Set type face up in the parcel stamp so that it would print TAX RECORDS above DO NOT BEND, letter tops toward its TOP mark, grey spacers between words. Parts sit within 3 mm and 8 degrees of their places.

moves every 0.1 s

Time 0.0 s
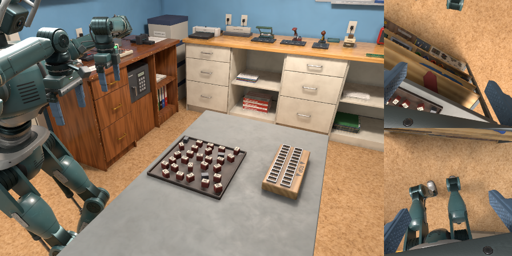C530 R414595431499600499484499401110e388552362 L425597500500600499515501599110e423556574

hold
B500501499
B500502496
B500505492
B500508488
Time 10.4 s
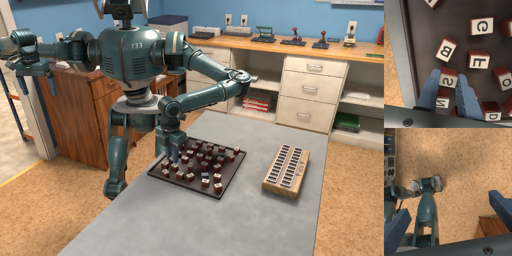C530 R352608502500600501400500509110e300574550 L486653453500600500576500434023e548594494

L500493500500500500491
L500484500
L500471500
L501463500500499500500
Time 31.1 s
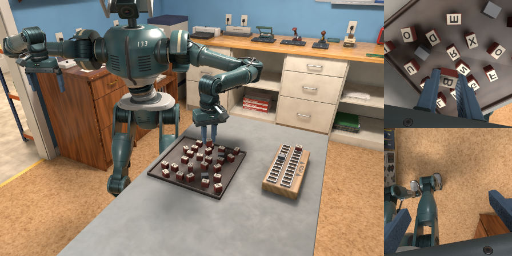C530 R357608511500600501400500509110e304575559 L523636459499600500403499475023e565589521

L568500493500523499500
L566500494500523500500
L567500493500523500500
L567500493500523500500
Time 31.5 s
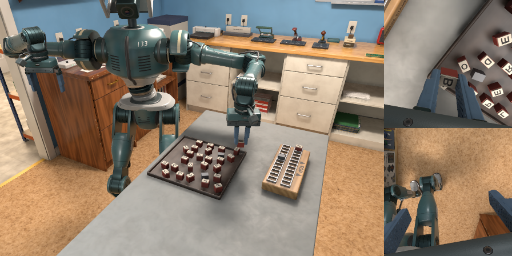C530 R356608511500600501400500509110e304575559 L552636456499600500400499508023e568586529

L566501493500523500500
L564501493500522499500
L556502494500520499500
L545504495500516499500e496500490
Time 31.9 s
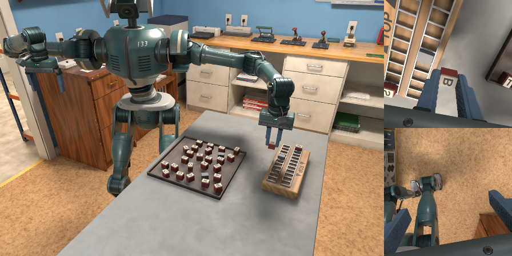C530 R357608511500600501400500509110e304575559 L579637454500600500408500538023e568586528

L528504496500510500500e496500491
L514503497500506500500e498498493
L504502498e499499497
L501500499e499502500
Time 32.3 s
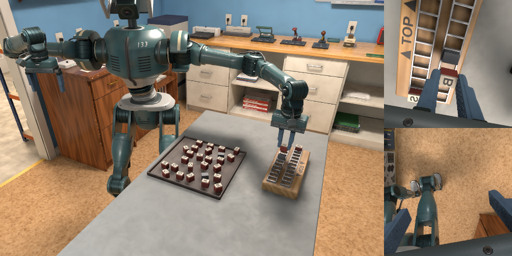C530 R356608511500600501400500509110e304575559 L587638453500600500412500548023e567585525

Le500500500
hold
hold
hold
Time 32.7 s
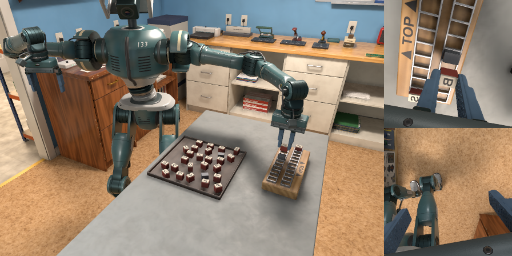C530 R356608511500600501400500509110e304575559 L587638453500600500412500547023e567586525

L500507500
L500514500
L499516501
L500513501
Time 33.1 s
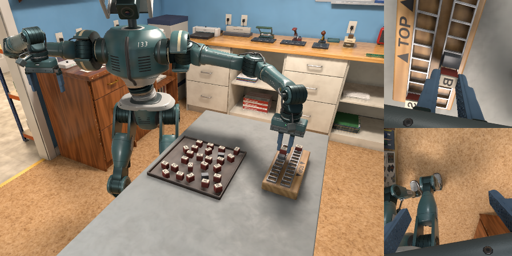C530 R357608511500600501400500509110e304575559 L587643453500600500412500547023e567587525

L500510501
L500508500
hold
L500501500500501500500
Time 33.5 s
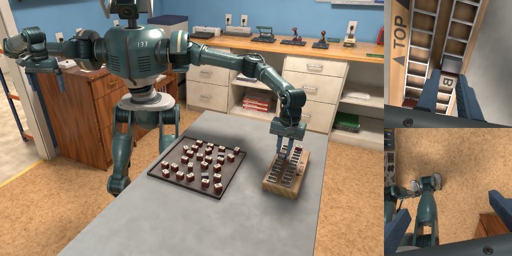C530 R356608511500600501400500509110e304575559 L587645453500600500412500547023e567587525

hold
hold
L500501500500500500510
L500501500500500500505
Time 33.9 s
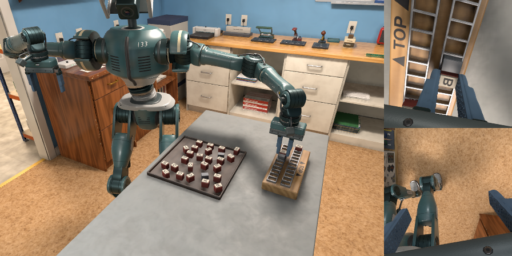C530 R356608511500600501400500509110e304575559 L587646453500600500412500548027e567587525

L500501500
hold
L500499500
L500494500
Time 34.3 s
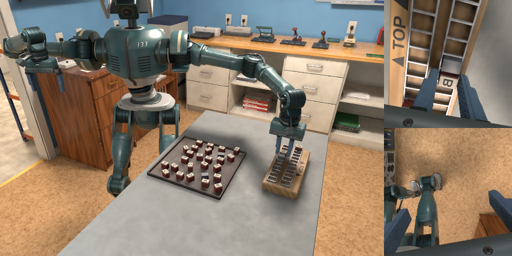C530 R356608511500600501400500509110e304575559 L587646453500600500412500548028e567587525

L499488500
L497483500500499500500
L492483501500497500493
L478489505500494500500
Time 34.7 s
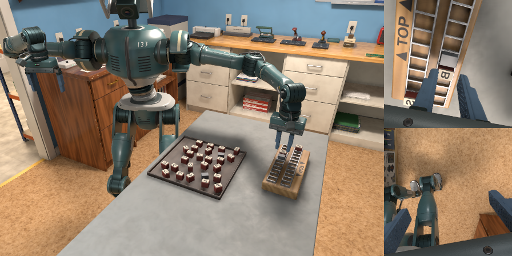C530 R356608511500600501400500509110e304575559 L585640453500600500411500546027e567586526

L464496508500490500500
L450499512500486500500
L441500514500483500500
L436500515500481500500
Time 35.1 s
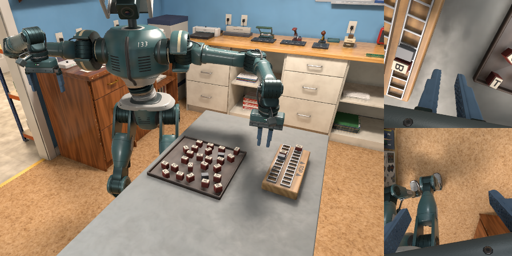C530 R356608511500600501400500509110e304575559 L566639457500600500404501529021e570584532

L434501516500481500500
L435501516500481500500
L436500515500482501500
L434500515500482501500
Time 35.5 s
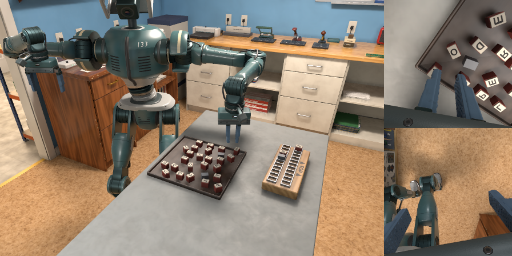C530 R356608511500600501400500509110e304575559 L538639464501600500400501502021e569585532

L435500515500481500500
L435502515500481500500
L436504515500482501500e485512470
L445510513500484501500e484513472
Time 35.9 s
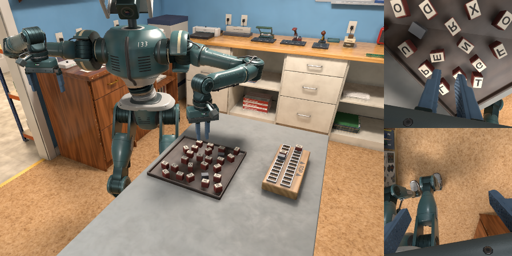C530 R356608511500600501400500509110e304575559 L511640470501600500403501475021e565590521

L456515510500487501500e483513475
L471516507501491501500
L486511504
L495505501500499500500
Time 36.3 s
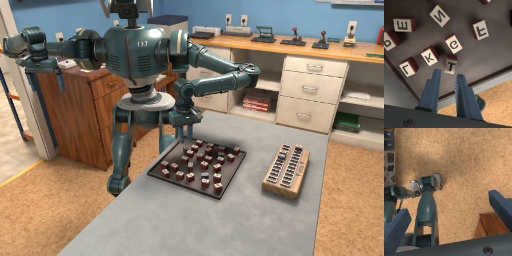C530 R356608511500600501400500508110e304575559 L497645473500600500407500463021e560594514

hold
hold
hold
L500505500
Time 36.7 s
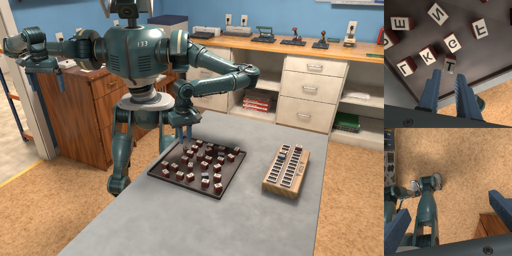C530 R356608511500600501400500508110e304575559 L497646473500600500407500462021e560595514

L500510500
L500514500
L500515500
L500512500
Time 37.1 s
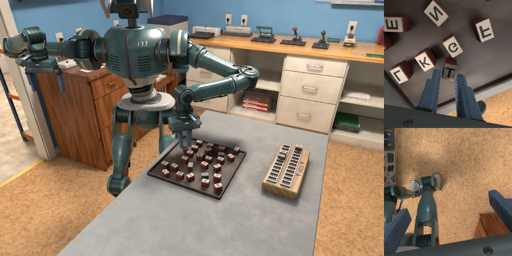C530 R356608511500600501400500509110e304575559 L497651473500600500407500462021e559596514

L500508500
L500504500
hold
hold
L500500500500500500489
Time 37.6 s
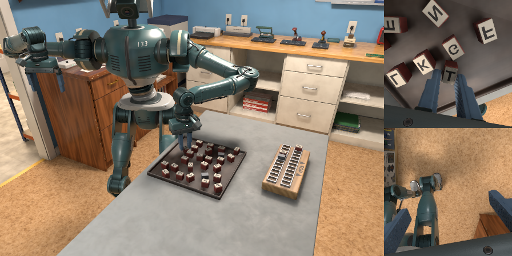C530 R356608511500600501400500509110e304575559 L497653473500600500407500462021e559597514

hold
hold
hold
L500499500
L500493500500500500493
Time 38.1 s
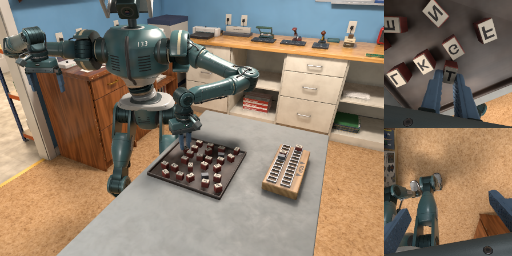C530 R356608511500600501400500509110e304575559 L497653473500600500407500463016e559597514

L500484500
L500471500
L501463500
L506468498500499500500
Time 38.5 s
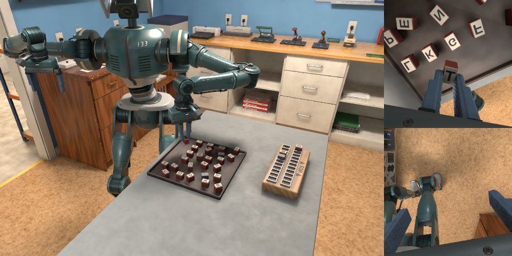C530 R356608511500600501400500509110e304575559 L497640473500600500407500462016e560594514

L515479496500497500500
L531490492500494500500
L546497489500491500500
L558500486500488500500
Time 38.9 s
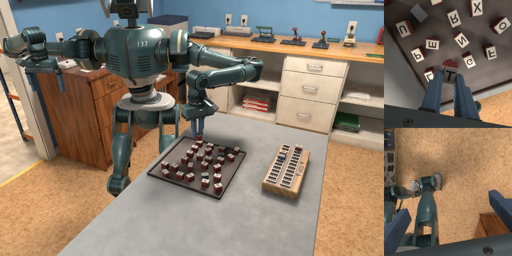C530 R356608511500600501400500508110e304575559 L512636469500600500412500453016e564589520

L564500484500486500500
L566500483500486499500
L567501483500486499500
L566501483500487499500
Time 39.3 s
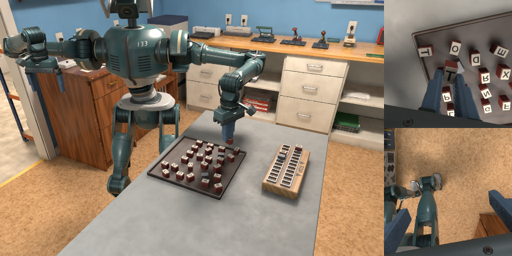C530 R356608511500600501400500509110e304575559 L541636463500600500423500436016e569585531

L567500483500487499500
L567500483500486499500
L566500484500486499500
L566501483499486499500
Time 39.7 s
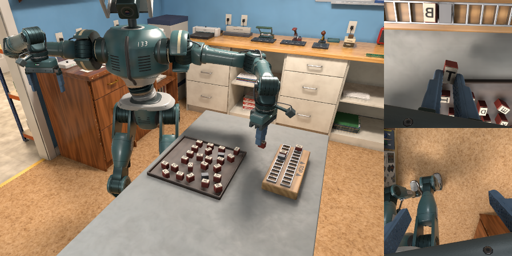C530 R356608511500600501400500509110e304575559 L569636456499600501438500422016e569585531

L565500483499487499500e493502480
L555500485500489499500
L544500488500491499500
L528501492500494499500
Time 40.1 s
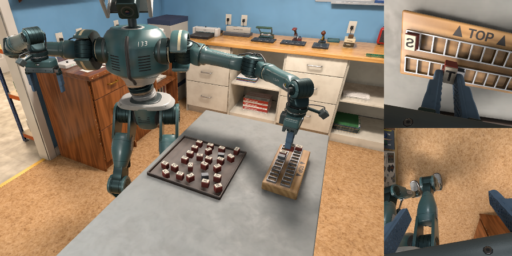C530 R357608511500600501400500508110e304575559 L591636451499600500451500413016e566586522

L514500495500497499500
L504500497
hold
hold
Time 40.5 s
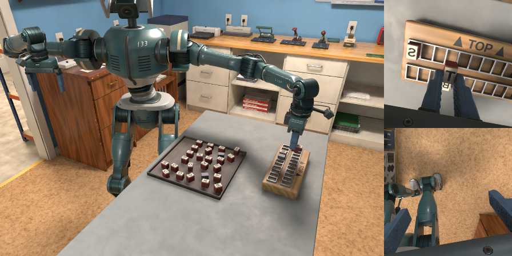C530 R356608511500600501400500509110e304575559 L593636450500600500452500412016e564586519

hold
L500500500 B501500500
B508497500
B521492500
L499500498 B535486500
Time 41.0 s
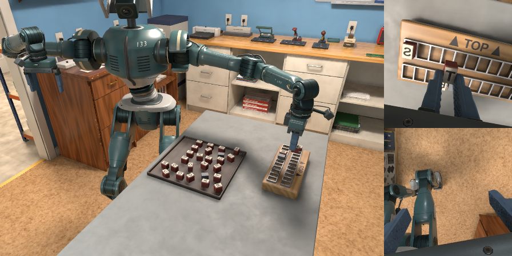C530 R355607508499600500400499508110e302575556 L592636447500600500452500412016e562586515

B546482500
B552479500
B552479500
B546482500
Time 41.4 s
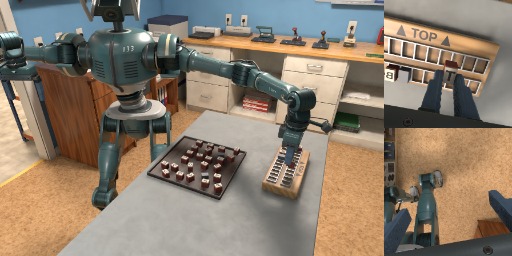C530 R345608487500600501400500509110e292575536 L582636426500600500452500412016e552586495

B536486500
B522491500
hold
hold
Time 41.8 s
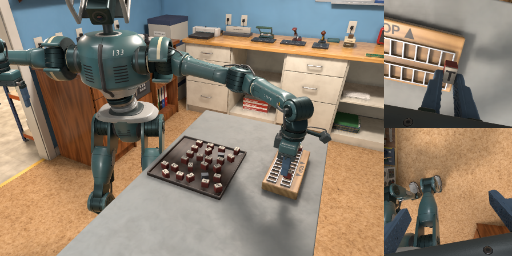C530 R339608476500600501400500509110e287575525 L576636415500600501452501412016e547586484

hold
hold
hold
hold
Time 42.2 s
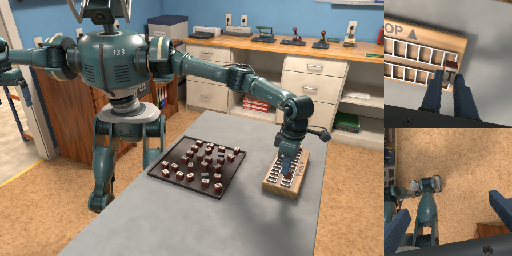C530 R340608477500600501400500508110e287575526 L577636416500600500452500412016e547586485

hold
hold
L501509500
L501517500500499500500
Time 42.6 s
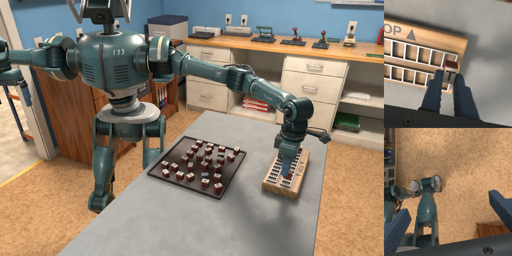C530 R340608477500600501400500509110e287575525 L577639416500600500452500412016e547587485

L501520500
L500517500
L500513500
L500508500
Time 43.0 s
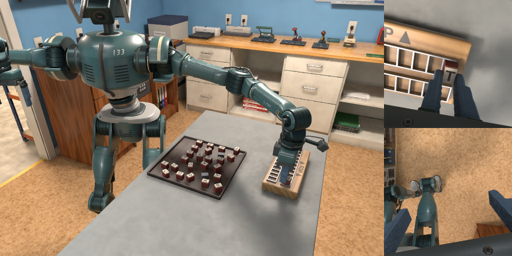C530 R340608477500600501400500509110e287575525 L577645416500600500453500412016e547589485

L500505500
hold
L500501500
hold
L500501500500500500510
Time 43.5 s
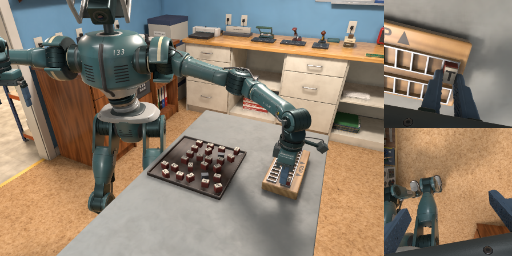C530 R340608477500600501400500509110e287575525 L577645416500600500453500412016e547589485

L500501500500500500509
hold
hold
L500499500
L500494500
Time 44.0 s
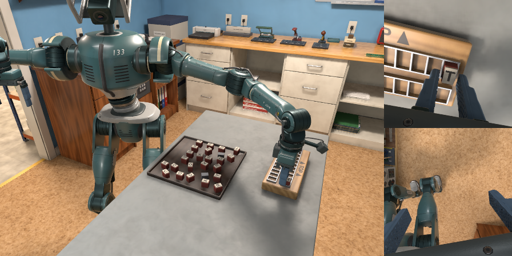C530 R340608477500600501400500509110e287575525 L577646416500600500453500412025e547589485

L500487500
L497483501
L492483502
L480489506500501500500
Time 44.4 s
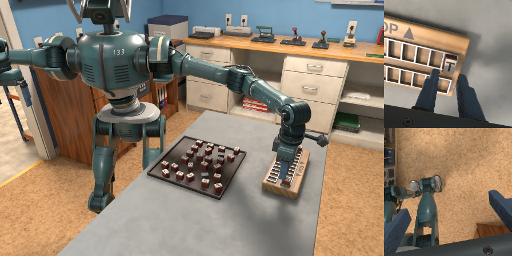C530 R340608477500600501400500509110e287575525 L576640417500600500453500412025e548587487

L466496510
L453500515500502500500
L443500518500502500500
L439500519500502501500
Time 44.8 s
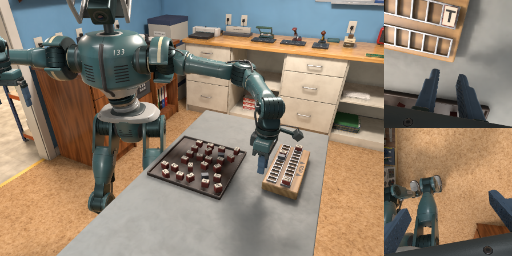C530 R340608477500600501400500509110e287575525 L557638422501600500451500413025e552585497

L439500519500502501500
L438500519500503501500
L438501519
L439500519501502501500
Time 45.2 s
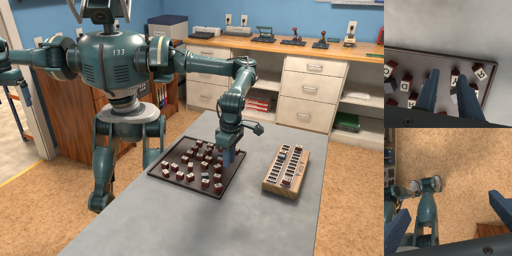C530 R340608477500600501400500509110e287575525 L531639430501600499448500415025e554584502

L438500519501503501500
L438500519500503501500
L438501519500502501500
L439502519500502500500e490511475
